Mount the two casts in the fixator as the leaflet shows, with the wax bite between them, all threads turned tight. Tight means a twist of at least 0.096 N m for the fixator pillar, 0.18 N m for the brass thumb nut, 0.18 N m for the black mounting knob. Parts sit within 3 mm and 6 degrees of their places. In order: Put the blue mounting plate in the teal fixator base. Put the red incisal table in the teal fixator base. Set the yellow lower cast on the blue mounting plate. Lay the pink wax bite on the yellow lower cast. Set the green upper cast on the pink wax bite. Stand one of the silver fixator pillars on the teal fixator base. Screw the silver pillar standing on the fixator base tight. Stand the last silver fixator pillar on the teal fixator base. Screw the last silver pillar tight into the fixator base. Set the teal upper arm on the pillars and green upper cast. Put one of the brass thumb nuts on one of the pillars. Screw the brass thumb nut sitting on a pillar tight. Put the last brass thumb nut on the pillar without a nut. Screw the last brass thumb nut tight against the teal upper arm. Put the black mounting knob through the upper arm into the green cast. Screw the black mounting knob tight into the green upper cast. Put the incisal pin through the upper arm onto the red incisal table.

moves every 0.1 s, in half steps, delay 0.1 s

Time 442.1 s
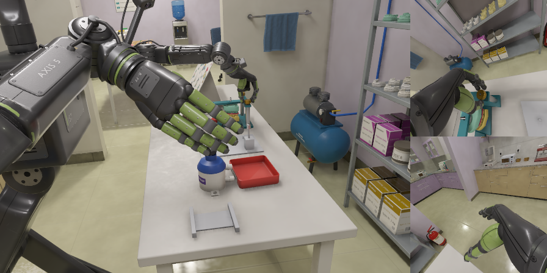C524 R497541362571564529538500408096t515488623i521606624m504606625r487607622l472604602e427538305 L530596545502600500416501446023t507474624i532441625m512432625r491460568l479461561e433546550

Lt513501500i490493500m489505500
Lt511498500i491496500m491506500
Lt505493499i494502499m497507499
Lt500486497i497508498m502509498
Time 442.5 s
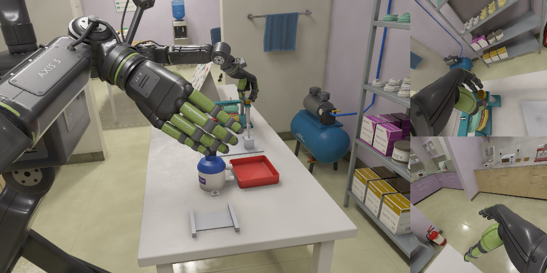C524 R497541362571564529538500408096t515488623i521606624m504606625r487607622l472604602e427538305 L530596545502600500416501446027t520476624i522433625m500436625r491460568l479461561e433546550

Lt497483496i499512498m504510497
Lt494486497i500511498m503506499
Lt494487497m503505499
Lt494486496i502510497m503504498
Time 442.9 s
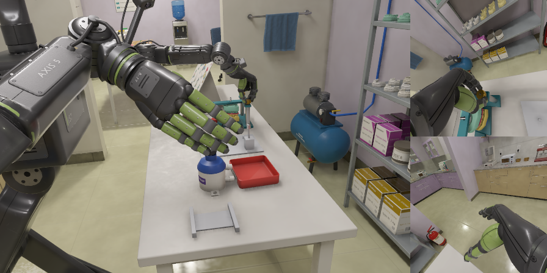C524 R497541362571564529538500408096t515488623i521606624m504606625r487607622l472604602e427538305 L530596544502600500416501446017t520472624i519437625m502442625r491460568l479461561e433546550

Lt494485496m503504497
Lt494484495i503511497m504504497
Lt495483495i502511497m504505497
Lt496483495i502511497m504506497
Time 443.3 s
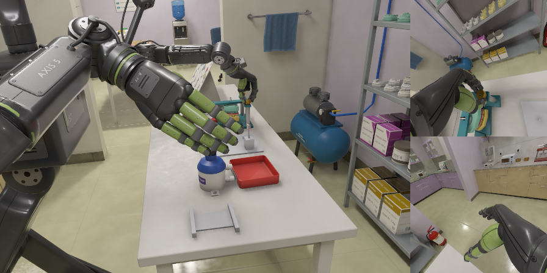C524 R497541361571564529538500408096t515488623i521606624m504606625r487607622l472604602e427538305 L530596544502600500416501446019t515472624i522439625m506438625r491460568l479461561e433546550

Lt498482495i500511497m502506497
Lt500482496
Lt499500501i503500501m501498500
Lt499504501i505498501m501496500
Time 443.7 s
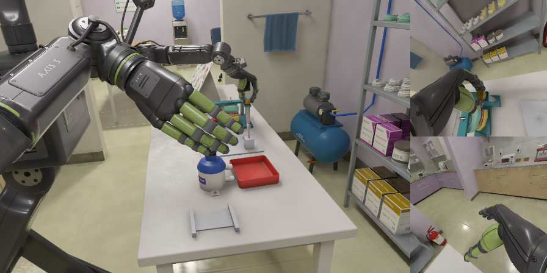C524 R497541361571564529538500408096t515488623i521606624m504606625r487607622l472604602e427538305 L530596544502600500416501446016t507471624i527443625m512437625r491460568l479461561e433546550

Lt499505500i505497500m501495500
Lt502504500i501496500m497497500
Lt508503500i495493500m492501500
Lt513501500i490492500m489504500
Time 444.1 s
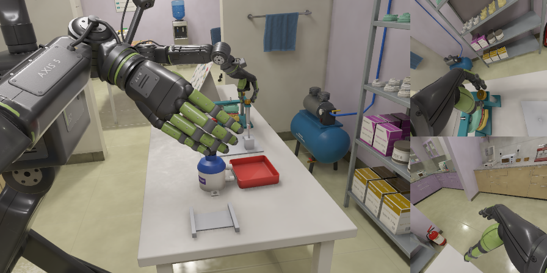C524 R497541362571564529538500408096t515488623i521606624m504606625r487607622l472604602e427538305 L530596545502600500416501446024t507475624i532440625m512432625r491460568l479461561e433546550

Lt513500500i490494500m490506500
Lt507496499i493499499m495506499
Lt501489498i496506499m500508498
Lt497483496i498511498m504510497
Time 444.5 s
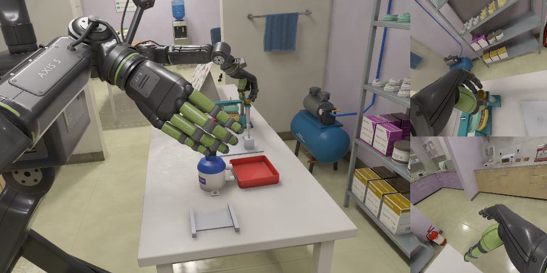C524 R497541362571564529538500408096t515488623i521606624m504606625r487607622l472604602e427538305 L530596545502600500416501446026t521476624i520433625m499437625r491460568l479461561e433546550

Lt493486497i500512498
Lt494487497m503505499
Lm502504498
Lt495486496i502510497m503504498
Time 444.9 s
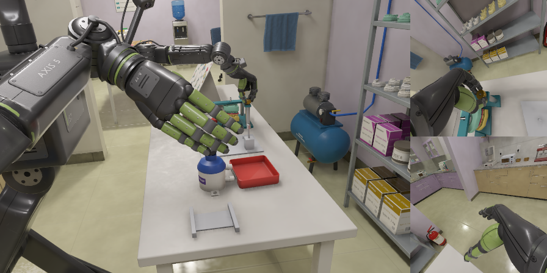C524 R497541361571564529538500408096t515488623i521606624m504606625r487607622l472604602e427538305 L530596544502600500416501446017t518472624i519438625m503441625r491460568l479461561e433546550

Lt495485495i502510497m503504497
Lt495484495i503511497m504504497
Lt495483495i502511497m504505497
Li501511498m503505498
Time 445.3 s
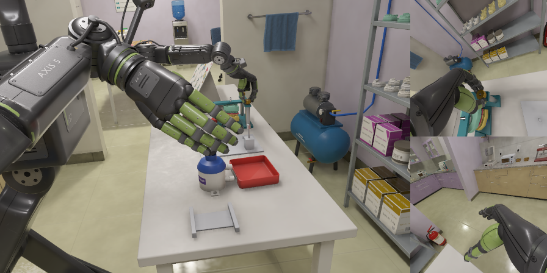C524 R497541361571564529538500408096t515488623i521606624m504606625r487607622l472604602e427538305 L530596544502600500416501446018t514472624i523439625m507439625r491460568l479461561e433546550

Lt498482496i499511497
Lt497499500i502502500m502499500
Lt498502500i504499500m502496500
Lt498504500i505497500m501495500
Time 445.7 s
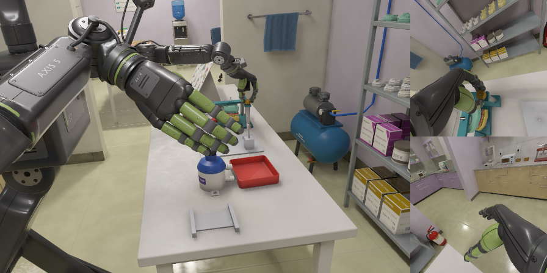C524 R497541361571564529538500408096t515488623i521606624m504606625r487607622l472604602e427538305 L530596544502600500416501446017t508472624i528443625m511436625r491460568l479461561e433546550

Lt500503500i503497500m499496500
Lt505503500i498494500m494499500
Lt511502500i492493500m490503500
Lt513500500i489493500m489506500
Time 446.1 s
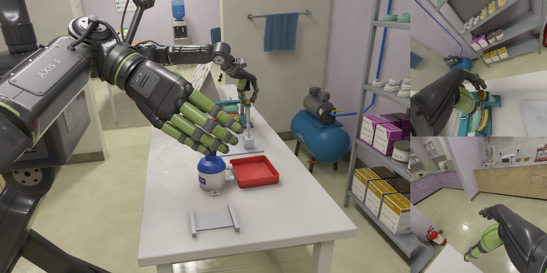C524 R497541362571564529538500408096t515488623i521606624m504606625r487607622l472604602e427538305 L530596545502600500416501446025t508476624i531439625m510431625r491460568l479461561e433546550

Lt510498500i491497500m493506500
Lt504492499i495503499m498507499
Lt499485497i498509498m503509497
Lt497483496i499512498m504510497
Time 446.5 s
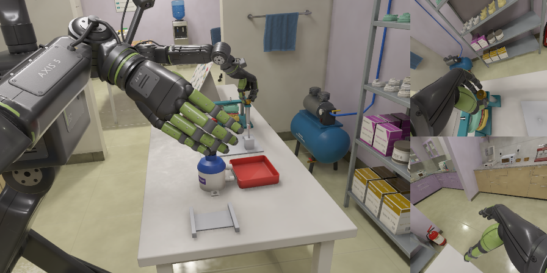C524 R497541362571564529538500408096t515488623i521606624m504606625r487607622l472604602e427538305 L530596545502600500416501446023t521474624i520434625m500439625r491460568l479461561e433546550

Lt494487497i500510498m503506498
Lt493487496i501510497m502505498
Lt493486496m503504498
Li502510497m504504497
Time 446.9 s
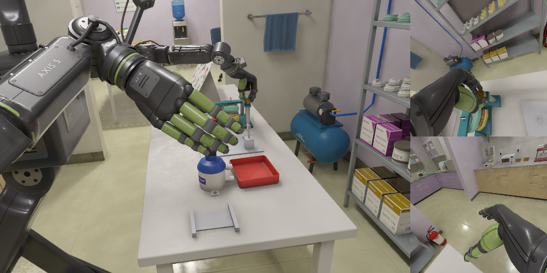C524 R497541361571564529538500408096t515488623i521606624m504606625r487607622l472604602e427538305 L530596544502600500416501446017t519472624i520438625m503441625r491460568l479461561e433546550

Lt495484495i502510497m504504497
Lt496483495i502511497m504505497
Lt497483496i501511498m503506498
Lt498482496i500511498
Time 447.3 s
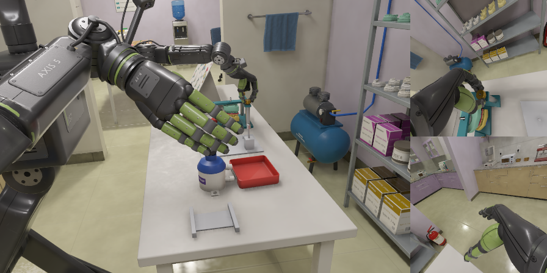C524 R497541361571564529538500408096t515488623i521606624m504606625r487607622l472604602e427538305 L530596544502600500416501446018t512472624i524440625m508437625r491460568l479461561e433546550

Lm500506498
Lt499501500i503500500m501498500
Lt499504500i505497500m501495499
Lt499505500
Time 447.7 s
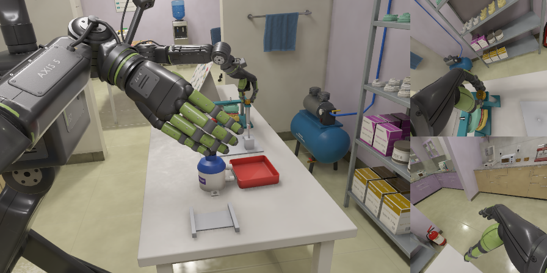C524 R497541361571564529538500408096t515488623i521606624m504606625r487607622l472604602e427538305 L530596544502600500416501446017t507471624i528443625m512436626r491460568l479461561e433546550

Lt503504500i500495500m497497500
Lt509503500i495493500m492501500
Lt513501500i490492500m488505500
Lt512499500i490494500m490506500
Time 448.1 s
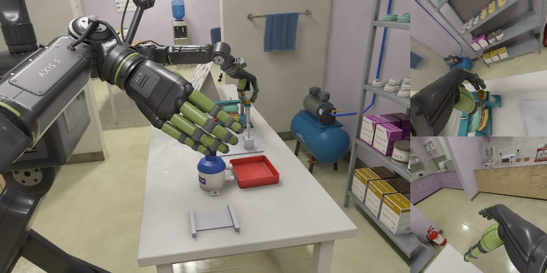C524 R497541362571564529538500408096t515488623i521606624m504606625r487607622l472604602e427538305 L530596545502600500416501446027t511476624i529437625m508432625r491460568l479461561e433546550

Lt506495499i493501499m496507499
Lt500488498i497508499m502508499
Lt497483496i499512498m504510497
Lt494486497i500511498m503506498
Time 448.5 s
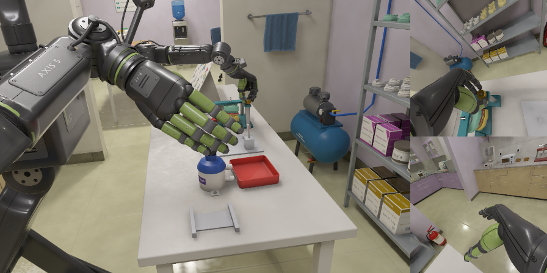C524 R497541362571564529538500408096t515488623i521606624m504606625r487607622l472604602e427538305 L530596545502600500416501446019t521472624i519435625m500440625r491460568l479461561e433546550

Lt494487497m503505498
Li501510497m503504498
Lt494485496i502510497m503504498
Li503510497m503504497
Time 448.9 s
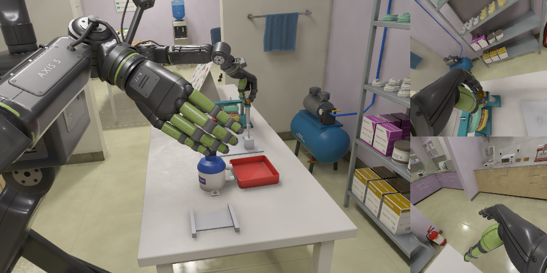C524 R497541361571564529538500408096t515488623i521606624m504606625r487607622l472604602e427538305 L530596544502600500416501446018t518472624i519438625m504441625r491460568l479461561e433546550

Lt495484495i503511497m504504497
Lt496483495i502512497m504505497
Lt497482495
Lt498482496i499511498m501506498
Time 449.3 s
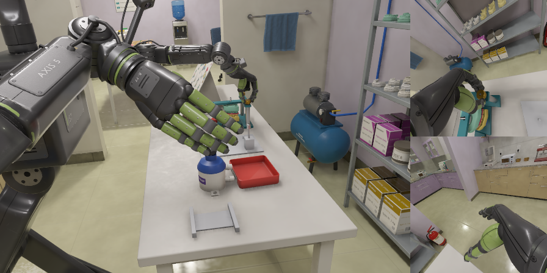C524 R497541361571564529538500408096t515488623i521606624m504606625r487607622l472604602e427538305 L530596544502600500416501446018t512472624i526440625m509437625r491460568l479461561e433546550

Lt497499500i502502500m501498500
Lt498502500i504499500m501496500
Lt498504500i505497500m501495500
Lt501504500i502496500m498497500
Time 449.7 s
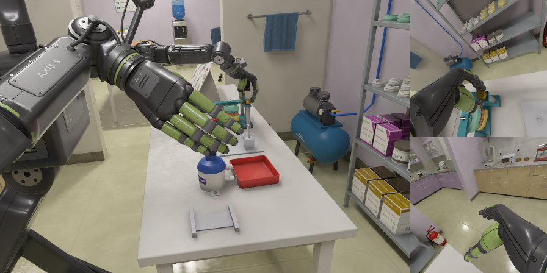C524 R497541361571564529538500408096t515488623i521606624m504606625r487607622l472604602e427538305 L530596544502600500416501446019t508473624i529442625m512434625r491460568l479461561e433546550

Lt506503500i497494500m493500500
Lt512502500i491493500m489504500
Lt513500500i489493500m489506500
Lt509497499i492498499m494506499
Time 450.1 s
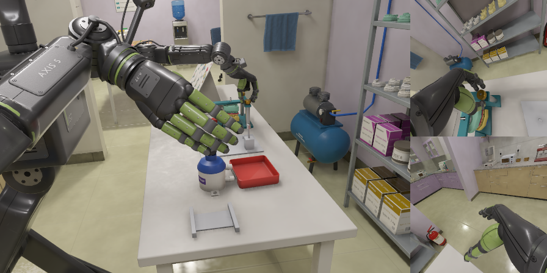C524 R497541362571564529538500408096t515488623i521606624m504606625r487607622l472604602e427538305 L530596545502600500416501446027t513477624i527436625m505433626r491460568l479461561e433546550

Lt502490499i496504499m500507499
Lt498484497i498510498m504509497
Lt497483496i499511498m504510497
Lt494487497i500510498m503505499
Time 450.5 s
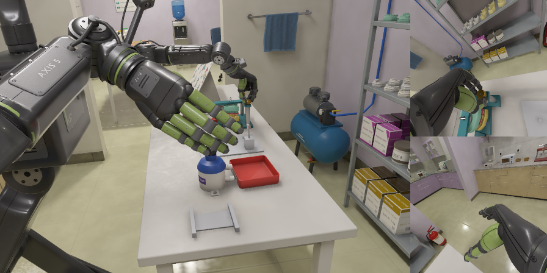C524 R497541362571564529538500408096t515488623i521606624m504606625r487607622l472604602e427538305 L530596544502600500416501446018t521471624i519436625m501441624r491460568l479461561e433546550

Lm502504498
Lt493486496i502510497m503504498
Li503510497m503504497
Lt495484495i503511497m504505497
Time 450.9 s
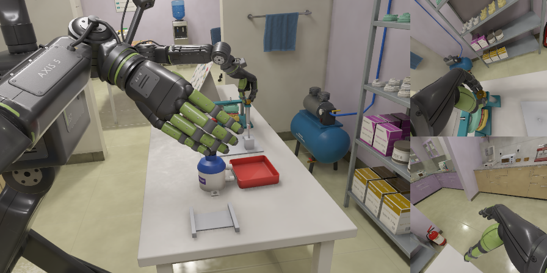C524 R497541361571564529538500408096t515488623i521606624m504606625r487607622l472604602e427538305 L530596544502600500416501446018t517472624i520438625m504440625r491460568l479461561e433546550

Lt496483495i502511497m504505497
Lt497483495i501511497m503506497
Lt498482496i500511498
Lm500506498
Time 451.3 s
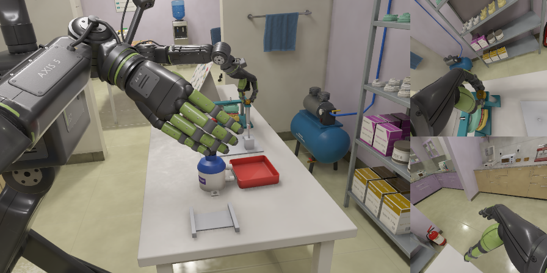C524 R497541361571564529538500408096t515488623i521606624m504606625r487607622l472604602e427538305 L530596544502600500416501446017t511471624i526442625m510437625r491460568l479461561e433546550

Lt498502500i503499500m501497500
Lt498505500i505497500m501495500
Lt500505500i504496500m500496499
Lt504504500i499494500m496498500
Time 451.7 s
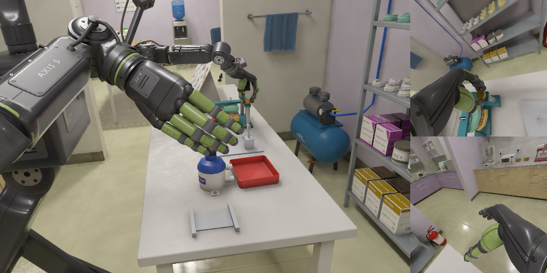C524 R497541361571564529538500408096t515488623i521606624m504606625r487607622l472604602e427538305 L530596544502600500416501446020t507473624i530442625m512434625r491460568l479461561e433546550

Lt510503500i493492500m491502500
Lt513501500i489492500m488505500
Lt511498500i491496500m491506500
Lt505493499i494502499m497507499
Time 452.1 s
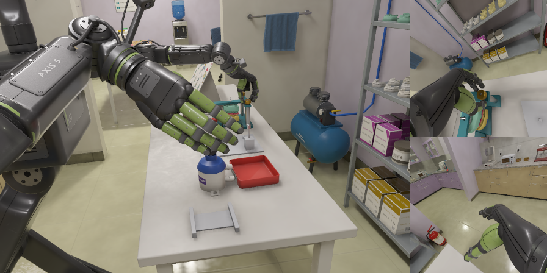C524 R497541362571564529538500408096t515488623i521606624m504606625r487607622l472604602e427538305 L530596545502600500416501446028t516477624i525434625m503434625r491460568l479461561e433546550

Lt500486498i497509499m502509498
Lt497483496i499512498m504510497
Lt494486497i500511498m503506498
Li501510497m503504498
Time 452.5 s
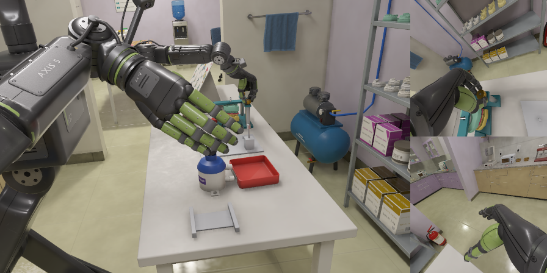C524 R497541362571564529538500408096t515488623i521606624m504606625r487607622l472604602e427538305 L530596544502600500416501446017t520471624i519437625m501442625r491460568l479461561e433546550

Lt494486496i502510497m503504498
Li502510497m503504498
Lt494484495i502511497m504504497
Li502511497m504504497
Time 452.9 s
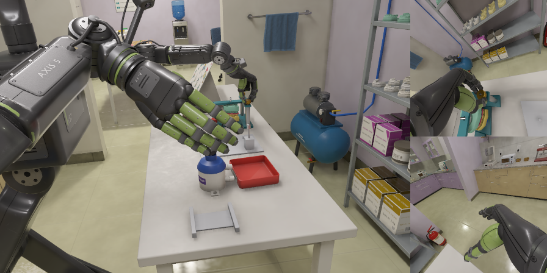C524 R497541361571564529538500408096t515488623i521606624m504606625r487607622l472604602e427538305 L530596544502600500416501446018t517472624i521438625m504440625r491460568l479461561e433546550

Lt495483495i502512497m504505497
Lt497482495
Lt499482496i499511498m500506498
Lt499500500i502501500m501498500
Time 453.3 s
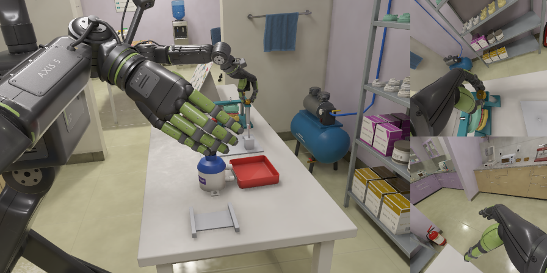C524 R497541361571564529538500408096t515488623i521606624m504606625r487607622l472604602e427538305 L530596544502600500416501446017t509471624i527442625m511437625r491460568l479461561e433546550

Lt499504500i504498500m501496500
Lt499504500i504497500m501495500
Lt502504500i501495500m498497500
Lt508503500i496493500m492500500
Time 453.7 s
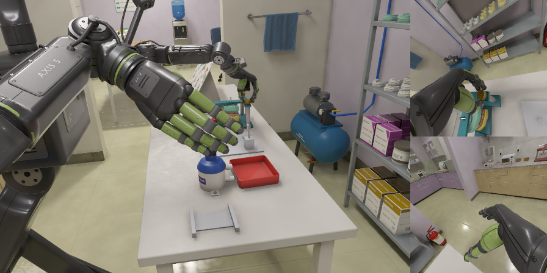C524 R497541362571564529538500408096t515488623i521606624m504606625r487607622l472604602e427538305 L530596545502600500416501446022t507474624i531442625m512433625r491460568l479461561e433546550

Lt513502500i491492500m489504500
Lt513500500i490494500m490506500
Lt507496500i493499500m495507499
Lt501489498i496506499m500508498
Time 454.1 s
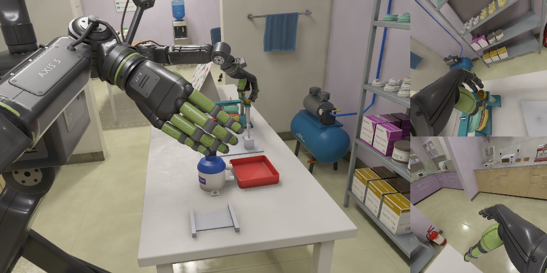C524 R497541362571564529538500408096t515488623i521606624m504606625r487607622l472604602e427538305 L530596545502600500416501446028t519477624i523433625m501435626r491460568l479461561e433546550

Lt498483497i498511498m504510497
Lt494486497i499512497m504507498
Lt494487497i500510498
Li501510497m502504498
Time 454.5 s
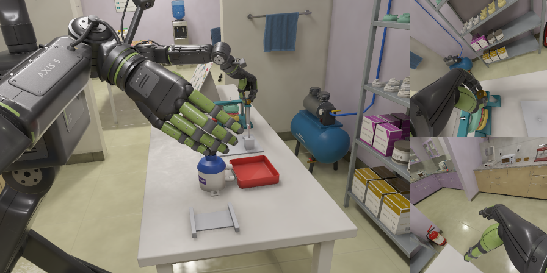C524 R497541362571564529538500408096t515488623i521606624m504606625r487607622l472604602e427538305 L530596544502600500416501446017t520471624i518437625m502442624r491460568l479461561e433546550

Lt494486496i502510497m503504498
Lt494485496i503510497m504504498
Lt495484495i503511497m504504497
Lt496483495i502511497m504505497
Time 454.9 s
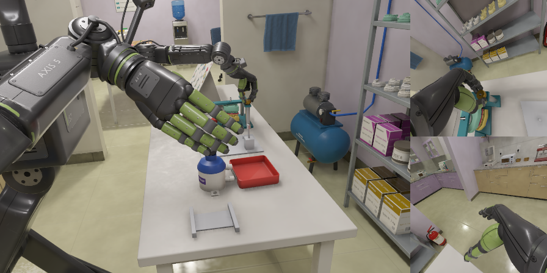C524 R497541361571564529538500408096t515488623i521606624m504606625r487607622l472604602e427538305 L530596544502600500416501446018t516472624i522438625m506439625r491460568l479461561e433546550

Lt497482495i501511497
Li500511498m501506498
Lt497500500i502502500m501499500
Lt498502500i503499500m501497500
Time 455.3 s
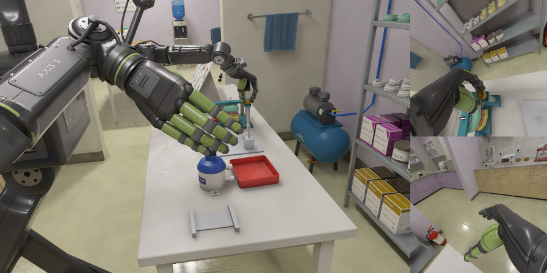C524 R497541361571564529538500408096t515488623i521606624m504606625r487607622l472604602e427538305 L530596544502600500416501446016t509471624i527443625m511437625r491460568l479461561e433546550

Lt498504500i504497500m501495500
Lt500503500i503497500m499496500
Lt505503500i498494500m494499500
Lt511502500i492493500m490503500
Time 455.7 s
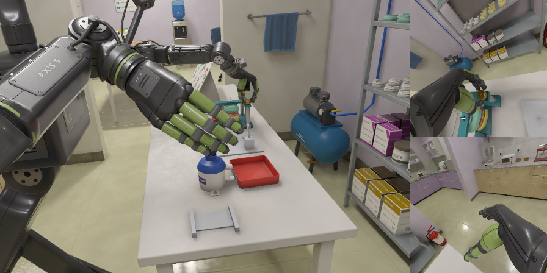C524 R497541362571564529538500408096t515488623i521606624m504606625r487607622l472604602e427538305 L530596545502600500416501446024t507475624i532441625m512432625r491460568l479461561e433546550

Lt513501500i489493500m489506500
Lt510498500i491497500m493506500
Lt504492499i495503499m498507499
Lt499485497i498509498m503509497
